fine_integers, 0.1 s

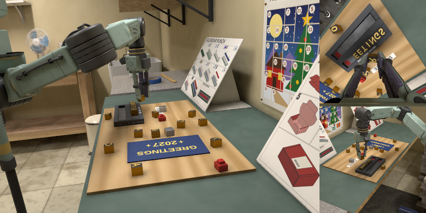R 637 148 947, 1 1 -100, 68 74 1, 25. Camera 584 -831 1177, 12 95 -28, 99 -14 -7
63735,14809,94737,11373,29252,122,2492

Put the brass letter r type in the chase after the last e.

62272,11401,94637,16942,26598,-175,2119
